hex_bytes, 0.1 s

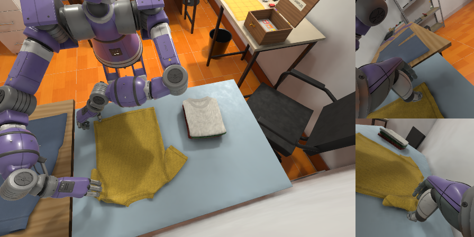R -315 710 77, 8 100 0, 100 -8 -1, 45, tips 14 17 124, 21 77 125, 4 77 125, -13 78 122. L -377 718 368, 0 100 1, 95 0 31, 39, tips 15 -20 124, 21 -74 126, 4 -74 125, -13 -75 122. Base. Camera 758, 3 88 48, 100 -4 0

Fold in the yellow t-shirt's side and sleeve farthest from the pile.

7FC7F684C80080080086E8008008008008008008008008008008008007F880284B800800800967800800800800800800800800800800800800800800800
